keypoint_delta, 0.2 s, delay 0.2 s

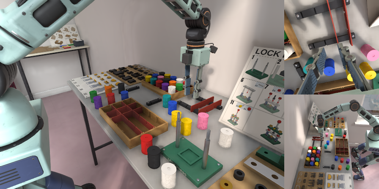R 188 316 660, -1 100 -1, 55 0 -83, 34. Base. Camera 1184, -2 43 90, 100 5 0

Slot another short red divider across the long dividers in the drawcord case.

R553512511503501502503501502 B500500500
